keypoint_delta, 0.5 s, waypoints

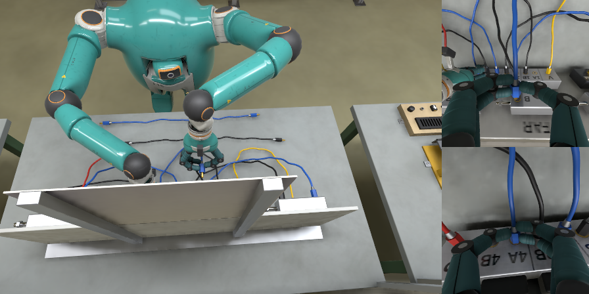R -187 869 180, 8 95 -31, 100 -6 6, 8, tips 0 -14 130, 12 8 131, -12 13 133. L -34 699 274, 0 97 -25, 100 0 1, 8, tips 0 14 130, 12 -10 130, -12 -12 131. Base. Camera 931, 3 90 44, 100 -3 0

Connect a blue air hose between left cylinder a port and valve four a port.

R500500501482501500518499502t500492499i500514500m500507498 L500500500492500501508500501t500486490i500510494m500514493 B500500500
